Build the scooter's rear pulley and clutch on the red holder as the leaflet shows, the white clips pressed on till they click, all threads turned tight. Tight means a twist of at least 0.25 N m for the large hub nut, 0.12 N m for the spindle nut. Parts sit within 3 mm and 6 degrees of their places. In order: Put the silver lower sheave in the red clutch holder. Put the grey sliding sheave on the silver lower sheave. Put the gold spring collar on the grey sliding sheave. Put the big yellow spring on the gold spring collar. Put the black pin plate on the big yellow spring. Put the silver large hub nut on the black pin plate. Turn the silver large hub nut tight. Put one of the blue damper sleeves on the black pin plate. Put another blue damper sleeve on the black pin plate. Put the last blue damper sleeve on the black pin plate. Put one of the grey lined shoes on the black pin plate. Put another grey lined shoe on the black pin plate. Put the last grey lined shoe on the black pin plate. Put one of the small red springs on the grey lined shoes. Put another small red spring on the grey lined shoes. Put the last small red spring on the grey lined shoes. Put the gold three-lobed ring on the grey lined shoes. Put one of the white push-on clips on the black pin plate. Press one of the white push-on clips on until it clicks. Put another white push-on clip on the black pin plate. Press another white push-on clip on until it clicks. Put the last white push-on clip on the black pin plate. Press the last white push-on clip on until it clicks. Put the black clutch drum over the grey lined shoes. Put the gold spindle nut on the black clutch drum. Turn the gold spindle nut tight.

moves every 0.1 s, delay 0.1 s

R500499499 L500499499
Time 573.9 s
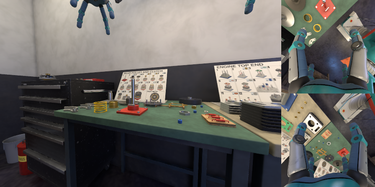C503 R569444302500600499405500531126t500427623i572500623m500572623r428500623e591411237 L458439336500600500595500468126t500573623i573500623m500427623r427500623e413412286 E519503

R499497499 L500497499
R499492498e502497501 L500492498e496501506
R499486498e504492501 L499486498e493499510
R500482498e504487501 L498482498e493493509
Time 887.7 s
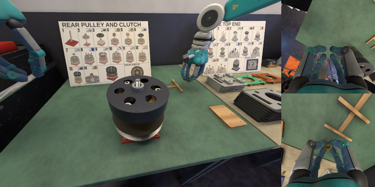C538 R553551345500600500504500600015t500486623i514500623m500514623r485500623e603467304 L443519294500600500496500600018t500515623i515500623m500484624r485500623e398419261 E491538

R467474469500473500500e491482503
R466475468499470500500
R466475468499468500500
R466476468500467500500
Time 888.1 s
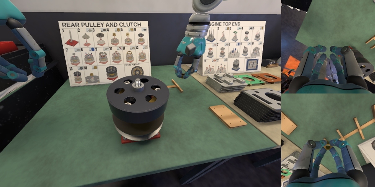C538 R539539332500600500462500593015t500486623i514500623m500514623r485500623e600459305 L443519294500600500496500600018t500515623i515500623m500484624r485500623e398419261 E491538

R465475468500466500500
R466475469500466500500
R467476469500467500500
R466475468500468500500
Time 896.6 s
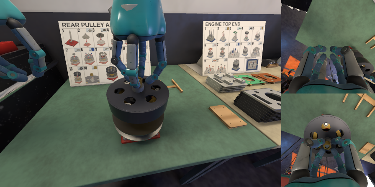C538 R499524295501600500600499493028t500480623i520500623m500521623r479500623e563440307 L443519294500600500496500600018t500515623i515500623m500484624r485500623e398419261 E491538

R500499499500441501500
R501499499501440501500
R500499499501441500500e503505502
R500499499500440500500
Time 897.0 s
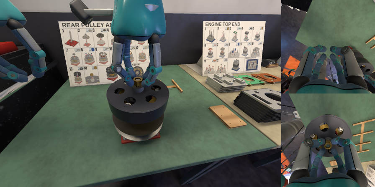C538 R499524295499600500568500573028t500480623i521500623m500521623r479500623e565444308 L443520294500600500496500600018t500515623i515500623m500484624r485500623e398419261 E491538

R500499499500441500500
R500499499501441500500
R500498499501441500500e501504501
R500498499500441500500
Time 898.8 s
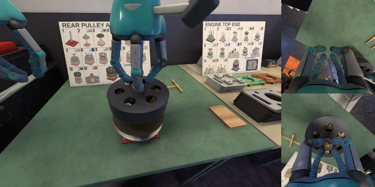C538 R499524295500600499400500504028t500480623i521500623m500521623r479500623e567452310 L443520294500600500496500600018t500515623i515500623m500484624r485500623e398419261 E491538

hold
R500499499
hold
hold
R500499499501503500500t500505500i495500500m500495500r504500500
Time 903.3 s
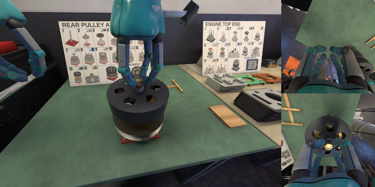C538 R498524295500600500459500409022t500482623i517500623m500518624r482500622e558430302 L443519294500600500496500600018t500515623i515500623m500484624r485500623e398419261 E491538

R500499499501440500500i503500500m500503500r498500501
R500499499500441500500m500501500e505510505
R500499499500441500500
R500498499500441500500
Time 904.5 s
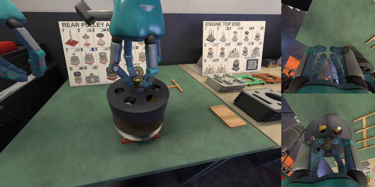C538 R499524295500600500578500562028t500479623i521500623m500521623r480500623e564444308 L443519294500600500496500600018t500515623i515500623m500484624r485500623e398419261 E491538

R500499499500440500500
R500499500501441500500
R500499499500441500500e501504501
R500499499500441500500
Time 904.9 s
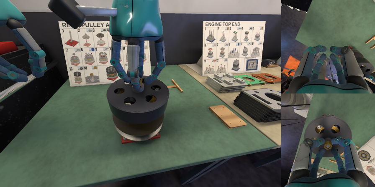C538 R498524295500600500500500600028t500479623i521500623m500521623r480500623e565447309 L443519294500600500496500600018t500515623i515500623m500484624r485500623e398419261 E491538

R500498499500441500500
R500498499500441500500
R500499499500442501500
R500499499500449501500e502504501
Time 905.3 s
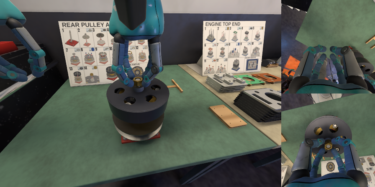C538 R498524295500600500423500563028t500479623i521500623m500521623r480500623e566450309 L443519294500600500496500600018t500515623i515500623m500484624r485500623e398419261 E491538

R501499499501458500500
R500499499501468500500
R500499499500477500500
R500498500500487500500
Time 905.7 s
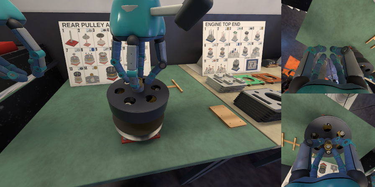C538 R499524295500600500401500511028t500479623i521500623m500521623r480500623e567452310 L443519294500600500496500600018t500515623i515500623m500484624r485500623e398419261 E491538

hold
R500499499
hold
R500499499500501500500t500505500i496500500m500496500r505500500
R500499499500503500500i495500500m500495500
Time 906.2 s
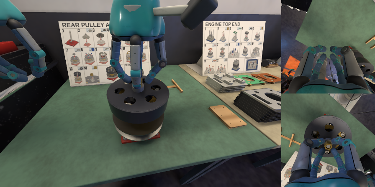C538 R499524295500600500400500503028t500479623i521500623m500521623r480500623e567452310 L443519294500600500496500600018t500515623i515500623m500484624r485500623e398419261 E491538

R500498499500508500500t500505500i495500500m500495500r506500500
R500498499500520500500t500505500i495500500m500495500r506500500
R500499499500534500500t500505500i495500500m500495500r501500500e499495499
R501499499500547500500t500501500i499500500m500495500
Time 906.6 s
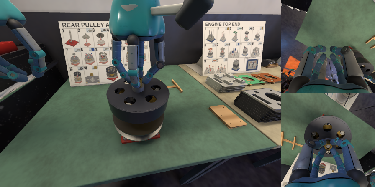C538 R498524295500600500402500518018t500485623i517500624m500516623r484500624e567452310 L443519294500600500496500600018t500515623i515500623m500484624r485500623e398419261 E491538

R500499499500555500500t500504498i495500498m500495498r507500497
R500499499500559500500t500509495i488500493m500487493r515500493
R500499499499559500500t500511494i485500492m500485491r517500492e496493498
R500499499499559500500t500511494r515500492
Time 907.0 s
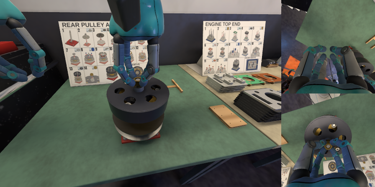C538 R498524295500600500443500582016t500486624i515500623m500515624r486500623e566450309 L443519294500600500496500600018t500515623i515500623m500484624r485500623e398419261 E491538

R500498499500560500500
R500498499500560500500i485500492m500485492r515500492
R500498500500560500500t500511494
R500498500500559500500m500484491r516500492e498492498
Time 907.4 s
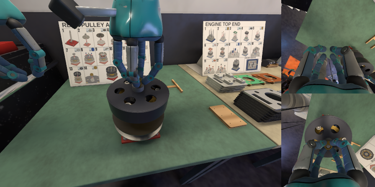C538 R498524295500600500528500596015t500486623i515500623m500514623r486500623e565447309 L443519294500600500496500600018t500515623i515500623m500484624r485500623e398419261 E491538

R500498500500559500500i484500492
R500498500500559500500t500513493i483500490m500482490r518500490e496490497
R501498500500560500500i482500490m500481489r519500489
R501498500500560500500t500514492i481500489
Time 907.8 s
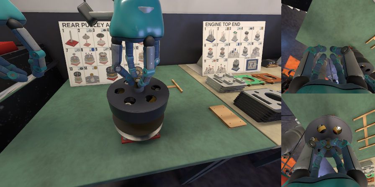C538 R498525295500600500592500539014t500486623i514500623m500514623r486500623e564443308 L443519294500600500496500600018t500515623i515500623m500484624r485500623e398419261 E491538

R501498500500559500500
R501498500500559499500r520500489e495489496
R501498500500559499500
R501498500500559500500
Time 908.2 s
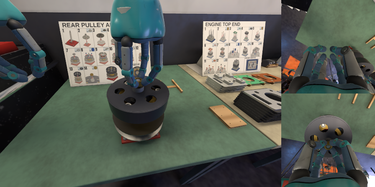C538 R498525295500600500588500453014t500486623i514500623m500514623r486500623e562440306 L443520294500600500496500600018t500515623i515500623m500484624r485500623e398419261 E491538

R501498500500559500500
R501498500500559500500e494487494
R501498500500560500500
R501498500500560500500
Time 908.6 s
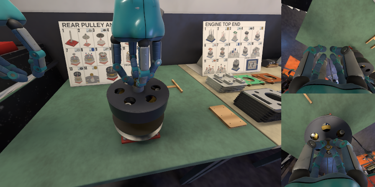C538 R498525295500600500519500402014t500487623i514500623m500514623r486500623e560435304 L443519294500600500496500600018t500515623i515500623m500484624r485500623e398419261 E491538

R501498500499558500500
R501498500500551500500
R501498500500542499500
R501498500500532499500
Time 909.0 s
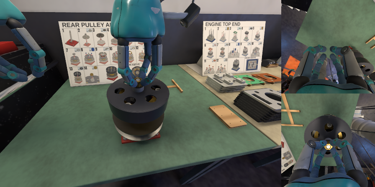C538 R498525295500600500439500420014t500487623i514500623m500514623r487500623e558430302 L443519294500600500496500600018t500515623i515500623m500484624r485500623e398419261 E491538

R501498500500523500500i482500490m500480488
R501498500500513500500
hold
hold
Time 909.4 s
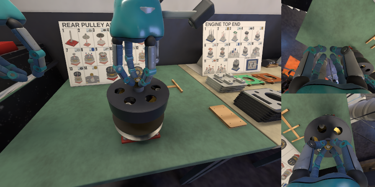C538 R498525295500600500415500447014t500487623i514500623m500514623r487500623e556428301 L443519294500600500496500600018t500515623i515500623m500484624r485500623e398419261 E491538

R501498500500496500500t500510495i486500493m500485492r515500492
R501498500500491500500t500504499i495500498m500495498r505500498
R501498500500479500500t500499500i501500500m500501500r499500500
R501498499500466500500t500498500i502500500m500502500r498500500
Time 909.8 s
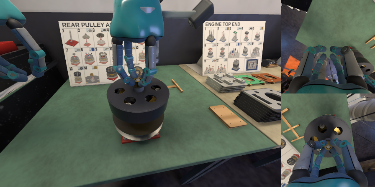C538 R498525295500600500418500443015t500486623i515500623m500515623r486500623e557429301 L443519294500600500496500600018t500515623i515500623m500484624r485500623e398419261 E491538

R500499499500453500500t500497499i503500499m500503499r497500499e505508505
R500499499500444500500t500496499i503500499m500503499r496500499
R500499499501441500500t500495500i504500500m500504500r495500499
R500499499501441500500i503500500
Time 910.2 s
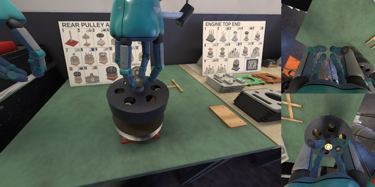C538 R498524295500600499470500405021t500483623i518500623m500518623r483500623e559432303 L443519294500600500496500600018t500515623i515500623m500484624r485500623e398419261 E491538

R501499499500441500500r498500500
R500499499500441500500
R500499499500441501500e504507503
R500498498500441500500
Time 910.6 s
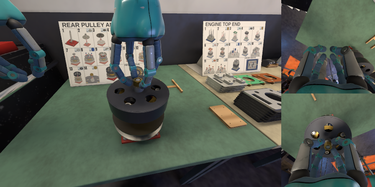C538 R499525295500600500555500416027t500480623i521500623m500521623r479500623e562438306 L443519294500600500496500600018t500515623i515500623m500484624r485500623e398419261 E491538

R500498498501441500500
R500499499500440500500
R500499500500441500500
R500499500500441501500
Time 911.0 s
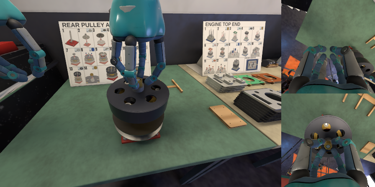C538 R498524295500600500600500490028t500480623i521500623m500521623r479500623e563442307 L443519294500600500496500600018t500515623i515500623m500484624r485500623e398419261 E491538

R501499499500441501500e504506502
R501499499501441500500
R500499499501441500500
R500499498500440500500
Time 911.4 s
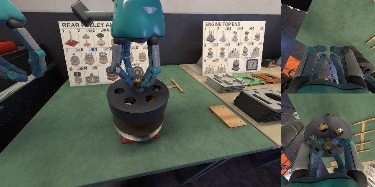C538 R499525296500600500571500571028t500480623i521500623m500521623r479500623e565445308 L443519294500600500496500600018t500515623i515500623m500484624r485500623e398419261 E491538

R500498499500441500500
R500499499500441500500e500505501
R500499499500440500500
R500498499500440500500
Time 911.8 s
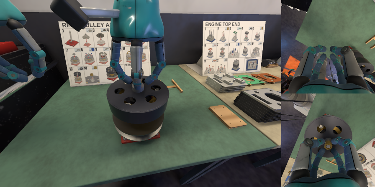C538 R499525295500600500490500599028t500480623i521500623m500521623r479500623e565448309 L443519294500600500496500600018t500515623i515500623m500484624r485500623e398419261 E491538

R500498500500440501500
R500499500500443501500e502504501
R500499499501449500500
R500499498501456500500
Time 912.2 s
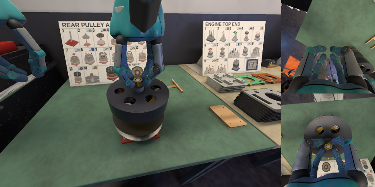C538 R498524295499600499416500555028t500480623i521500623m500521623r479500623e566451310 L443519294500600500496500600018t500515623i515500623m500484624r485500623e398419261 E491538

R500499499500466500500
R501499500500476500500
R500498499500487500500
R500498499
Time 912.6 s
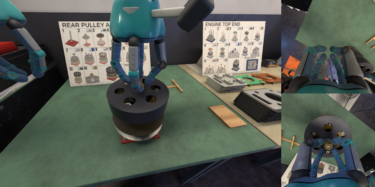C538 R499525295500600499400500505028t500480623i521500623m500521623r479500623e567452310 L443519294500600500496500600018t500515623i515500623m500484624r485500623e398419261 E491538

hold
hold
R500499499500503500500t500505500i496500500m500495500r504500500
R500499499500508500500
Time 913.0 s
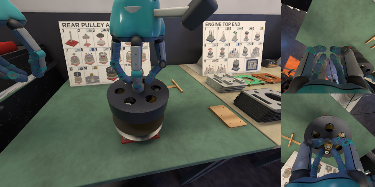C538 R499525295500600499400500501028t500480623i521500623m500521623r479500623e567452310 L443519294500600500496500600018t500515623i515500623m500484624r485500623e398419261 E491538

R500499499500521500500t500505500i496500500m500495500r504500500
R500499499500534500500t500505500i496500500m500494500r505500500
R500498499500547500500t500505500i496500500m500494500e499494499
R500498499500555500500t500500499i496500500m500499499r505500500
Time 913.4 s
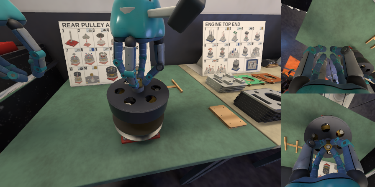C538 R498525295500600499405500531018t500485623i517500623m500516624r483500623e567452310 L443519294500600500496500600018t500515623i515500623m500484624r485500623e398419261 E491538

R500499499500558499500t500503498i499500499m500496498r502500499
R500499499500559499500t500508496i492500496m500489494r509500496e497492498
R500499499500560500500t500513494i485500492m500481490r515500491
R500499499500559500500t500515492i481500489m500478487r519500488
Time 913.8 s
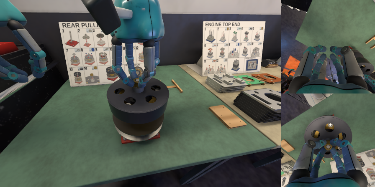C538 R498525295500600500461500592017t500485623i515500623m500515624r485500623e565449309 L443520294500600500496500600018t500515623i515500623m500484624r485500623e398419261 E491538

R501498500500560500500
R501498500500560500500m500479488r518500490
R500498500500560500500e498491498
R500498500500559500500
